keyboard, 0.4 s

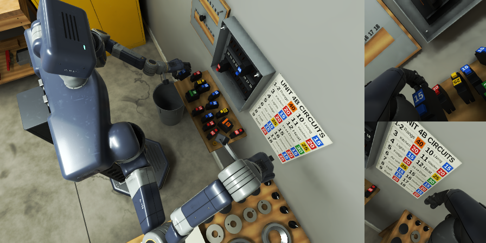R 228 650 119, 0 100 0, 90 0 44, 96, tips 15 -12 123, 24 105 124, 6 106 125, -10 40 66, -21 39 60. L 36 1011 736, 35 92 18, -82 39 -42, 70, tips 16 -7 124, 24 -91 125, 6 -92 125, -10 -40 62, -22 -40 56. Base. Camera 1989, 3 92 39, 100 -3 0

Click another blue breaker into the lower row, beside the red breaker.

L> d24 r38 s19 i7 e1 l15 x15 thumb 0 -5 -1 index 0 2 0 middle 0 2 0 ring 0 -1 -1
